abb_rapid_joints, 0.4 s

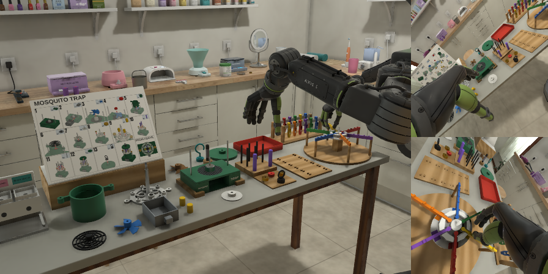R joints 94 59 -121 96 109 -28 -30, 488 -254 104, 1 -1 -100, 62 79 0, 15, tips 15 31 125, 23 61 125, 7 62 125, -10 41 66, -21 39 60. L joints 93 117 -76 122 107 -69 -15, 285 453 311, 0 -1 -100, -94 35 0, 96, tips 15 12 123, 21 -106 124, 4 -106 125, -13 -107 122, -28 -104 102. Torso joints 440. Base. Camera -386 1272 646, 71 -62 -33, -66 -75 -2
T_ROB_R: MoveAbsJ [94.0,59.3,-120.9,95.9,108.9,-28.1,-30.5], vmax, fine, tool0;
T_ROB_R: g_MoveTo 15.0;
T_ROB_R: Set_thumb [15.0,31.3,124.7];
T_ROB_R: Set_index [23.3,61.2,125.2];
T_ROB_R: Set_middle [6.5,61.5,125.2];
T_ROB_R: Set_ring [-10.1,40.6,66.2];
T_ROB_R: Set_little [-21.3,38.6,59.8];
T_ROB_L: MoveAbsJ [93.5,116.8,-76.3,121.8,107.1,-69.3,-14.8], vmax, fine, tool0;
T_ROB_L: g_MoveTo 96.0;
T_ROB_L: Set_thumb [15.1,12.0,123.1];
T_ROB_L: Set_index [21.1,-105.7,124.2];
T_ROB_L: Set_middle [4.0,-106.2,125.3];
T_ROB_L: Set_ring [-12.5,-106.9,121.5];
T_ROB_L: Set_little [-28.1,-104.4,102.2];
Set_torso [440.3];
Set_base [0.0,0.0,0.0];

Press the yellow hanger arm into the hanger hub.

T_ROB_R: MoveAbsJ [93.4,60.1,-120.5,96.6,109.0,-28.0,-31.2], vmax, fine, tool0;
T_ROB_R: g_MoveTo 11.4;
T_ROB_R: Set_thumb [15.3,35.3,124.8];
T_ROB_R: Set_index [23.3,60.4,125.1];
T_ROB_R: Set_middle [6.5,61.4,125.2];
T_ROB_R: Set_ring [-10.1,40.8,65.9];
T_ROB_R: Set_little [-20.6,38.8,59.1];
T_ROB_L: MoveAbsJ [93.5,116.7,-76.1,121.8,107.1,-69.5,-14.7], vmax, fine, tool0;
